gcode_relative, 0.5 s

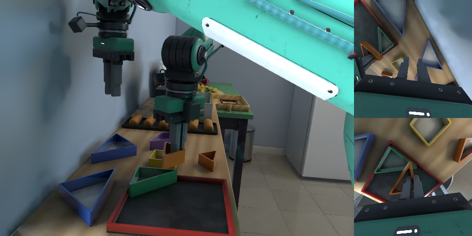R 491 -30 94, 1 -1 -100, -45 -89 1, 5. L 665 -45 206, 0 -1 -100, 86 -50 1, 20. Base. Camera 295 572 325, 31 -92 -25, -94 -33 5

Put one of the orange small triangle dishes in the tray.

T1 G91 G1 X-6.1 Y63.1 Z-20.0 A0.3 B0.2 C-2.8 S0.3
T2 G91 G1 X-0.1 Y0.8 Z0.1
